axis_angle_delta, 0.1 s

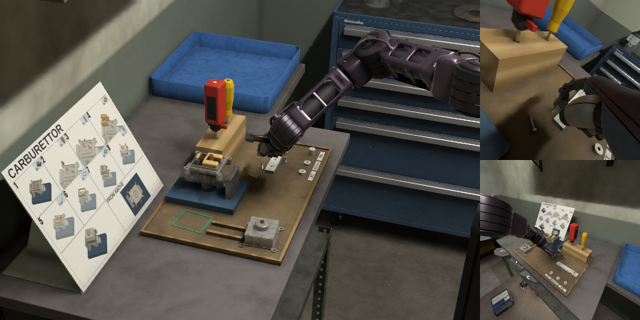R -69 -647 954, 0 -23 -97, -92 -38 9, 0, tips 27 66 79, 24 92 102, 4 34 53, -8 32 49, -18 31 46. Base. Camera 1495 -35 2002, -78 -34 -53, -40 91 1

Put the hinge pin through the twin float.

position: 0.0 -0.3 0.0; rotation: -0.12 -0.13 -0.98 10.2; thumb: 0.0 0.0 0.0; index: 0.0 0.0 0.0; middle: 0.0 0.0 0.0; ring: 0.0 0.0 0.0; little: 0.0 0.0 0.0
base: 0.0 0.0 0.0
